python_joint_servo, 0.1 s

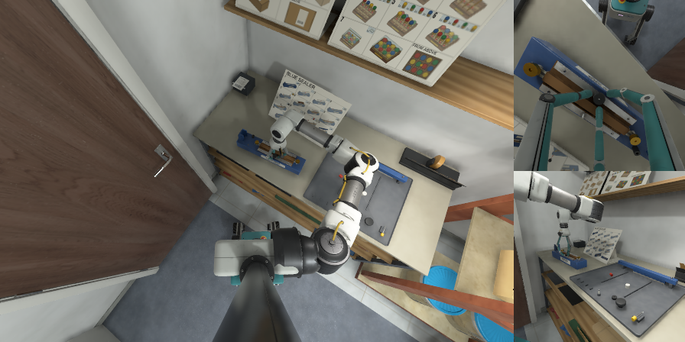R joints 70 39 -78 92 -107 88 162, 531 -121 83, 3 1 -100, 35 94 2, 33, tips 0 -23 200, 20 12 200, -20 11 199. Torso joints 405. Base. Camera 45 -9 1104, 36 -1 -93, -3 -100 0
arm.servo_j([1.230, 0.684, -1.363, 1.610, -1.865, 1.531, 2.831])
arm.gripper.move(0.033)
arm.move_thumb(0.000, -0.023, 0.200)
arm.move_index(0.020, 0.012, 0.200)
arm.move_middle(-0.020, 0.011, 0.199)
torso.move(0.405)
base.move(0.000, 0.000, 0.000)

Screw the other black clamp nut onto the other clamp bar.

arm.servo_j([1.252, 0.688, -1.350, 1.624, -1.847, 1.560, 2.837])
arm.gripper.move(0.032)
arm.move_index(0.019, 0.012, 0.200)
